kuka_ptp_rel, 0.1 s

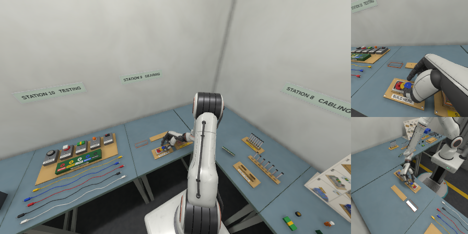R joints 37 41 119 -74 -63 97, 558 -80 52, 5 68 -73, 100 -3 4, 16, tips 21 40 177, 22 91 179, 9 62 98, -14 58 86, -30 57 78. Torso joints 540. Camera 16 114 837, 67 -37 -64, -48 -88 0

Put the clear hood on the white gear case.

PTP_REL {A1 -1.22, A2 -0.69, A3 0.01, A4 0.46, A5 0.53, A6 0.68}
GRIP(30.5)
SET_thumb({thumb_x -0.1, thumb_y -5.1, thumb_z 0.0})
SET_index({index_x 0.2, index_y 4.9, index_z -0.5})
SET_middle({middle_x 0.0, middle_y -0.5, middle_z 2.1})
SET_ring({ring_x 0.0, ring_y -1.0, ring_z 1.6})
SET_little({little_x 0.5, little_y -1.0, little_z 1.6})
